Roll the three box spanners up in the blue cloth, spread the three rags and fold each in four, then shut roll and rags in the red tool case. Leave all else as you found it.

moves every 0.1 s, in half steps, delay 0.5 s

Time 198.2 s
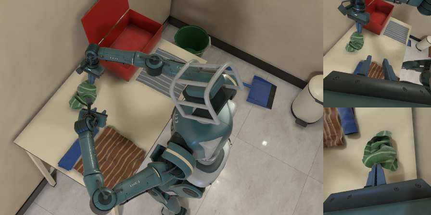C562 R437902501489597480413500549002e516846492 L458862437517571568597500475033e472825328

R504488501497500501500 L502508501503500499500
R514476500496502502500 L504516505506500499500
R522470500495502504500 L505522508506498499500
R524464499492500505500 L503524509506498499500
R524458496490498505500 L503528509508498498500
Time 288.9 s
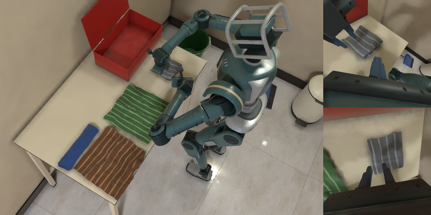C562 R530922539514596524547472584030e577856574 L555919524499567574600500501000e525872416

R535496527485468505500 L497504486483510503500
R535494527486468503500 L495502485485510505500e489474517
R535494527488468504500 L497502483485510505500
R534494525488468504500 L495504485483510503505
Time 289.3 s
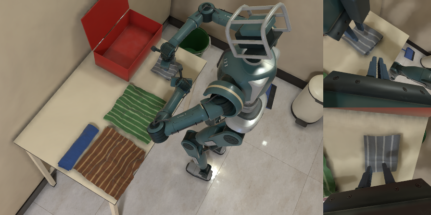C562 R537921545506598518527481594030e584854588 L555920521503574567600502493006e522866417

R533496522491466503500 L495504485483512503500
R534500517492466502500 L494502484485512505503
R536502511494466501500e535494523 L494502484485510505500
R536504507497466501500e530490520 L495502485483510503500
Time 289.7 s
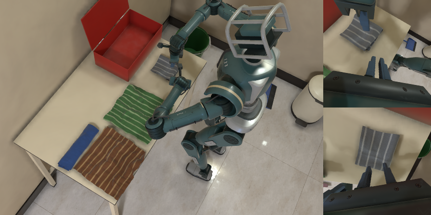C562 R545920551499600508503492600033e595854600 L554921518506582557599504484011e520861420

R536504504499466502500 L497502483483510503500
R537504502499466502500 L494502484485510505505
R537504502499464502500 L494504484485512505500
R537504502499464502500 L495502485484512506503
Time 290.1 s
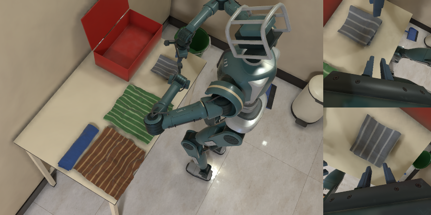C562 R552919556494600499478499597033e606853609 L553921514508588546597505475019e518856422

R537506502499466502500 L495502485484510506500
R537506502497466501500 L494502484483510503500
R537504502498466499500 L495502482484510502500
R537504502500466500500 L494502484485510505505
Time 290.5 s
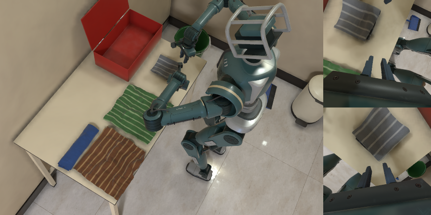C562 R560919557494600496453500588033e613852613 L552922510508593535594504467024e516853425

R537504502499466502500 L495502485485510505500
R534504503499468502500 L495500485485510505500
R521502501499480502500 L497500491491506503500
L498500496497502501500
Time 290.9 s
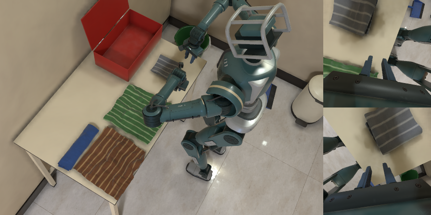C562 R568921557494600493431500572033e619852616 L550922507507597522591503459027e515850429

L500500500
hold
hold
B500502500
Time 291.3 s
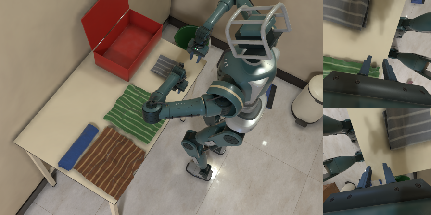C562 R576921558495599492415500552033e626852618 L549923503505599511587501452032e514848433

B500506500
R500500500 B500510500
B500513500
B500517500
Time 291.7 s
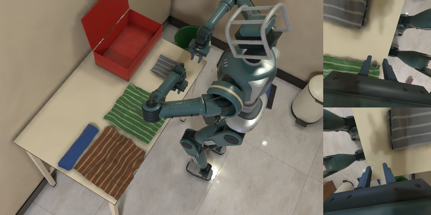C562 R577922558495599491413500549033e627852618 L549923503505599509587500451032e514848433

B500521500
B500524500
B500527500
B500529500
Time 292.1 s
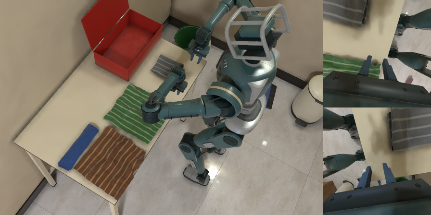C562 R576922556495599491413500550033e626852616 L548923501505599509587500451032e513848431

B500531500
B500533500
B500536500
B500537500
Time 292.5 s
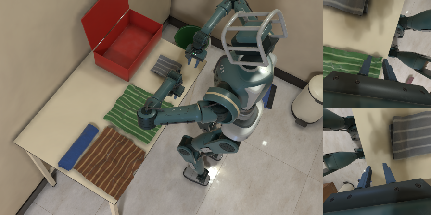C562 R572922548495599491413500550033e621852609 L544923493505599509587500451032e509848423

B500537500
B500537500
L500500500 B500537500
B500537501
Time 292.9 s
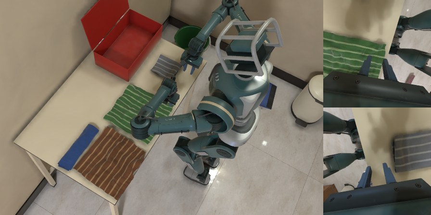C562 R565922536495599491413500550033e615852597 L537923481505599509587500451032e502848411

B500536501
B500534500
B500532500
B500531500
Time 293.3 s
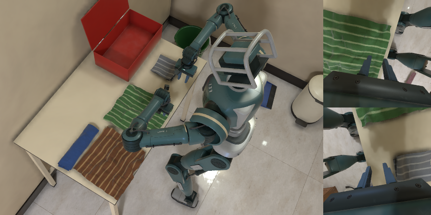C562 R557922522495599491413500550033e606852582 L529923467505599509587500451032e494848397

B500528500
B500525500
B500522500
B500519500
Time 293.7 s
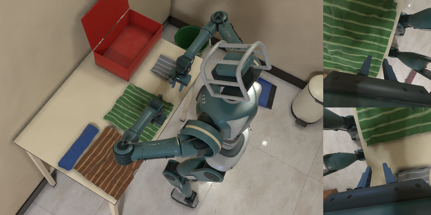C562 R549922507495599491413500549033e598852568 L521923453505599510587500451032e486848383

B500516500
B500512500
B500507500
B500503500
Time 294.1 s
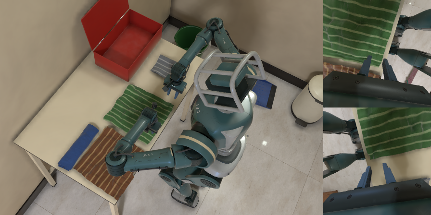C562 R542922496495599491413500549033e592852557 L514923441505599510587500451032e480848372

hold
hold
R504528501 L500528500
R507554500 L502556501
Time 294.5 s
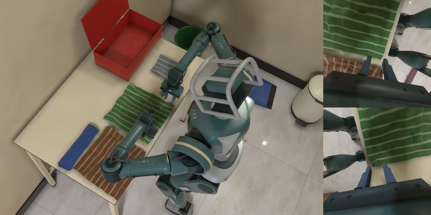C562 R539922490495599491413500549033e588852551 L511923435505599510587500451032e476848365

R508560498 L501562503
R506550499 L501552503
R504540501 L502540501
R502530501 L500530500
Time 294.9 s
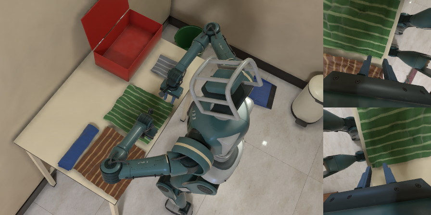C562 R539922489495599491413500549033e588852550 L510923435505599509587500451032e476848365

R500518500 L500518500
hold
hold
hold
